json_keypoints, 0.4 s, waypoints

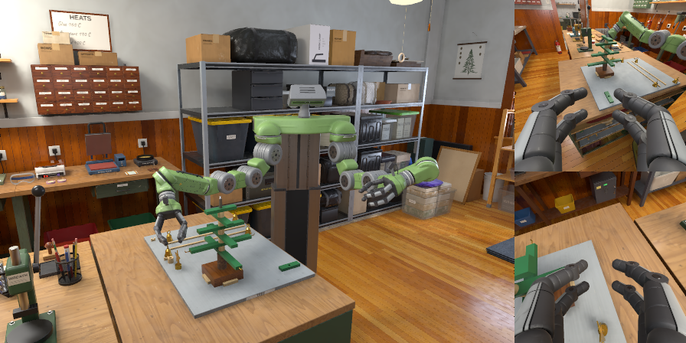R 641 -628 193, 67 15 -72, 12 -99 -10, 34, tips 18 -25 147, 18 25 146, -18 25 146, -18 -25 147. L 632 98 321, 2 -92 -39, -100 -3 0, 38, tips 18 27 147, 18 -27 147, -18 -27 147, -18 27 147. Base. Camera 1832 -462 749, -96 11 -25, 12 99 0
{"right": {"points": [559.8, -645.6, 280.1, 637.4, -600.6, 195.8, 643.8, -654.5, 190.6], "thumb": [18.4, -25.2, 146.6], "index": [18.4, 25.3, 146.2], "middle": [-18.4, 25.4, 146.5], "ring": [-18.4, -25.5, 146.6]}, "left": {"points": [628.7, 208.1, 368.3, 602.9, 97.1, 321.0, 660.4, 98.6, 320.9], "thumb": [18.4, 26.9, 146.6], "index": [18.4, -26.7, 146.7], "middle": [-18.4, -27.1, 146.5], "ring": [-18.4, 27.1, 146.6]}, "base": [0.0, 0.0, 0.000]}

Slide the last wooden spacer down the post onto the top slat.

{"right": {"points": [403.6, -674.7, 174.7, 497.2, -632.1, 107.2, 505.4, -685.8, 106.5], "thumb": [18.4, -25.1, 146.7], "index": [18.4, 24.9, 146.2], "middle": [-18.4, 25.1, 146.5], "ring": [-18.4, -26.0, 146.7]}, "left": {"points": [628.5, 208.5, 368.2, 602.6, 97.4, 321.0, 660.3, 99.0, 320.9], "thumb": [18.4, 26.4, 146.7], "index": [18.4, -26.8, 146.6], "middle": [-18.4, -27.2, 146.5], "ring": [-18.4, 26.5, 146.6]}, "base": [0.0, -0.1, 0.000]}
